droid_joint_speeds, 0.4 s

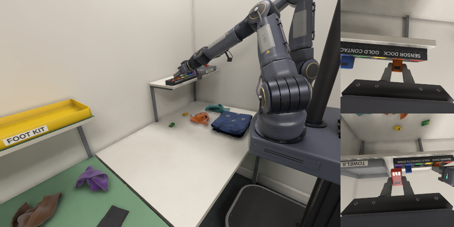R joints -52 18 -51 109 -18 5 12, 579 -195 429, 82 6 -57, -7 100 1, 27. L joints -62 62 -58 87 -14 2 49, 674 3 374, 88 1 -48, -1 100 1, 27. Torso joints 551. Base. Camera -5 784 563, 65 -65 -41, -73 -67 -9

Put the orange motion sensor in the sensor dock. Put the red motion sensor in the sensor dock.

[0.00, 0.00, 0.00, 0.00, 0.00, 0.00, 0.00, 1.00, 0.00, 0.00, 0.00, 0.00, 0.00, 0.00, 0.00, 0.62, 0.000, 0.000, 0.000, 0.000]
